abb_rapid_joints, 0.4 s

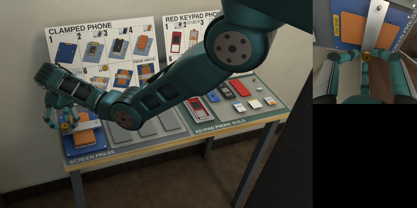R joints -21 31 65 -31 -80 -118, 560 132 50, -7 5 -100, -76 65 9, 36, tips 0 -26 152, 23 13 152, -23 13 153. Torso joints 763. Base. Camera -151 439 818, 51 -54 -67, -68 -73 7
MoveAbsJ [-20.5,31.5,65.1,-30.9,-79.7,-118.2], vmax, fine, tool0;
g_MoveTo 35.8;
Set_thumb [0.0,-25.8,152.2];
Set_index [23.0,13.3,152.3];
Set_middle [-22.8,13.1,152.6];
Set_torso [762.7];
Set_base [0.0,0.0,0.0];

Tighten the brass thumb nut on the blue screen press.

MoveAbsJ [-17.3,26.2,73.6,-8.8,-65.8,-165.3], vmax, fine, tool0;
g_MoveTo 36.1;
Set_thumb [0.0,-25.2,152.4];
Set_index [23.4,13.5,152.2];
Set_middle [-23.1,13.0,152.6];
